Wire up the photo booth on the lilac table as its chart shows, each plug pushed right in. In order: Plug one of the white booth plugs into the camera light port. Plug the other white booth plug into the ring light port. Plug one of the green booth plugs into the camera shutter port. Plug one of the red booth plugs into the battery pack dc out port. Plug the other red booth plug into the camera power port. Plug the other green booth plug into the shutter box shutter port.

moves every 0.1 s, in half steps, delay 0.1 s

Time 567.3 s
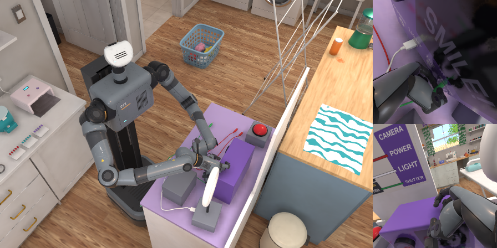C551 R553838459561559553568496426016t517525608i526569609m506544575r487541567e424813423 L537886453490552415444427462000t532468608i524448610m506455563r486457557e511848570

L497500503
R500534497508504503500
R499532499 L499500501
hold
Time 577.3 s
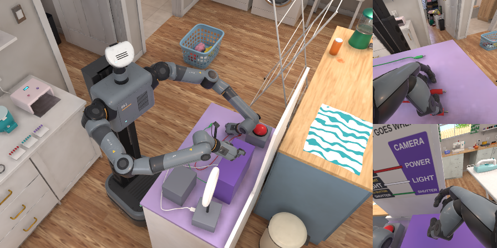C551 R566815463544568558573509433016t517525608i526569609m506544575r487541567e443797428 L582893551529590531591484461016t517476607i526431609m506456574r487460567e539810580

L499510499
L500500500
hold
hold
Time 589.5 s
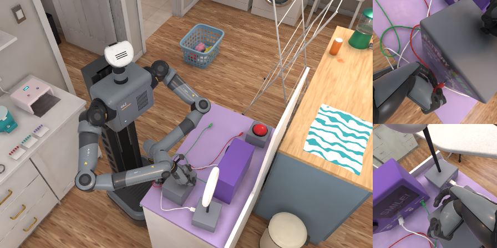C551 R515859454557559556521556420016t517525608i526569609m506544575r487538564e399813418 L471885454481561423444429458000t530468608i524447611m506455564r487459557e527820535

hold
Rr500504505 L506502497499500499500
R500524503r500505506 L507502496499500496500
L507502493499500496500
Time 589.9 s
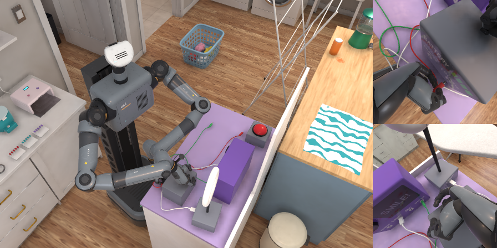C551 R515859454557560556521556420016t517525608i526569609m506544575r487539565e399813418 L471886454481560422444429458000t530468608i524447611m506455564r487459557e527820535

Rr500505506 L507502493499500496500
L509502495
L509502495
L510502493
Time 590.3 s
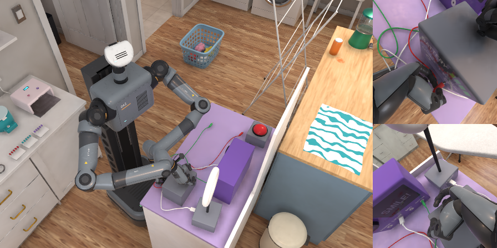C551 R515858454557560556520556420016t517525608i526569609m506544575r487540567e400813418 L472886453483560422441430459000t530468608i524447611m506455564r487459557e527819534

L509502492
L509502492
L512502492
hold
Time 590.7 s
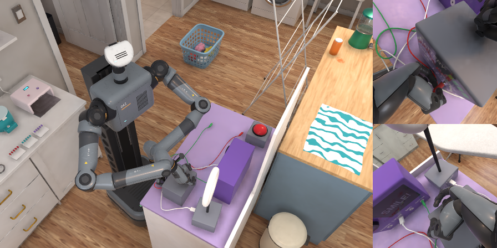C551 R515858455557560556520556420016t517525608i526569609m506544575r487540567e400813418 L473886452483560422441430459000t530468608i524447611m506455564r487459557e527819535

L510500493500500500500
hold
hold
L512502492
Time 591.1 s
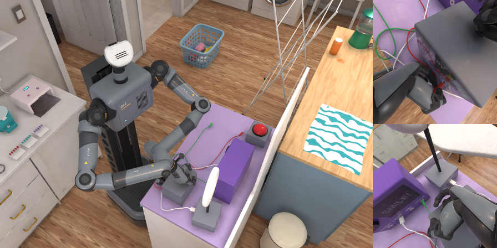C551 R515858455557560556521556420016t517525608i526569609m506544575r487540567e400813418 L473886452483560422441430459000t530468608i524447611m506455564r487459557e527819535

L514502489500498500500
L519502488500496500500
L520502486500496500500
L522500485500494500500
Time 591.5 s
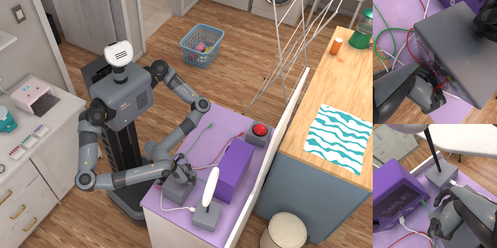C551 R515858455558559556521556420016t517525608i526569609m506544575r487541567e400813418 L474886452483560422442430459000t529468608i524447611m506455564r487459557e527819535

Rr500503504 L524500485
hold
hold
R500520497r500503503
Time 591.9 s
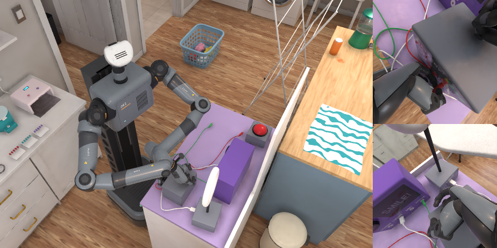C551 R515858455558559556521556420016t517525608i526569609m506544575r487541568e400813418 L475886451485560422443430457000t529468608i524447611m506455564r487459557e527819535

R500512497
R500502497
R500490497
R502480496r500501501 L519502488
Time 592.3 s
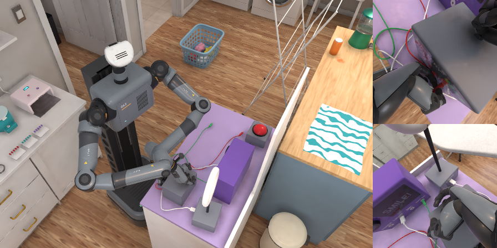C551 R515857455558559557521557420016t517525608i526569609m506544575r487543570e399812418 L475886451484560422443430457000t529468608i524447611m506455564r487459557e527819535

R503476497r500498498 L520502489500496500500
R503478500r500497497 L524500488
R504482499 L527502488499496499500
R504488499r500499498 L529502489499494499500
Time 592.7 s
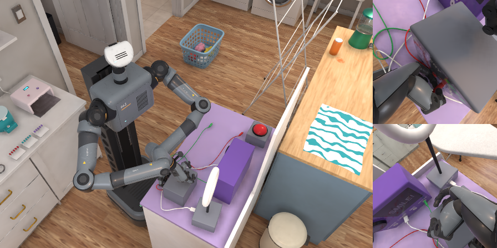C551 R514852455558557558521558421016t517525608i526569609m506544575r487541568e398811417 L476886450485560422444430457000t529468608i524447611m506455564r487459557e527819535

R504492499 L530500491
R504496499 L529500492501496499500
L527502494
hold
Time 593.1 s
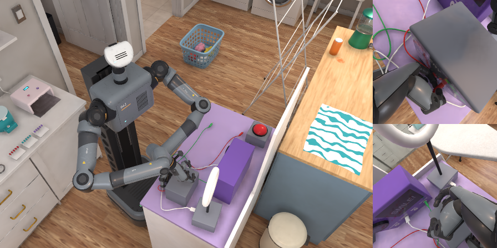C551 R514850454558557558521558421016t517525608i526569609m506544575r487541567e398810417 L479886448488560421445430455000t529468608i524447611m506455564r487459557e527819535

L518500496499498499500
R503502500
hold
hold
hold
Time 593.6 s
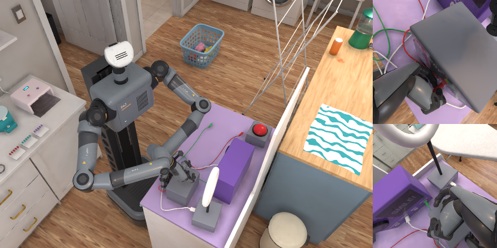C551 R514850454558557558521558421016t517525608i526569609m506544575r487541567e398810417 L479886448488560421445430455000t529468608i524447611m506455564r487459557e527819535

hold
R507502502
hold
R506502500
hold
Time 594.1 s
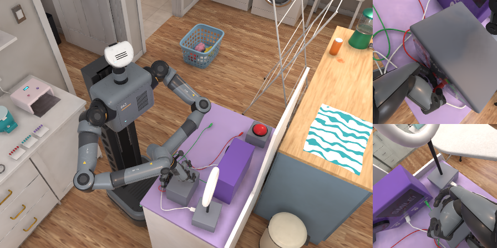C551 R515850455558557558521558421016t517525608i526569609m506544575r487541567e399810417 L479886448488560421445430455000t529468608i524447611m506455564r487459557e527819535

hold
R503502500 L507500502
L498500504
L497500506
hold
